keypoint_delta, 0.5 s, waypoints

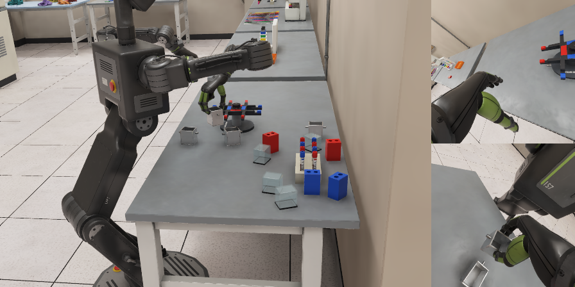R -35 597 1788, 2 100 -5, -90 -1 -43, 40, tips 16 19 124, 23 74 125, 6 74 125, -10 41 57, -21 41 52. L -141 558 2185, 0 100 0, -84 0 -54, 96, tips 15 12 123, 21 -106 124, 4 -106 125, -13 -107 122, -28 -104 102. Base. Camera 1606, -2 38 92, 100 5 0

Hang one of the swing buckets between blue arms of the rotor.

R507494654486498462504498509t500523495i499490499m500486496r499502499l500500500 L499500500501500500501500500 B500500500
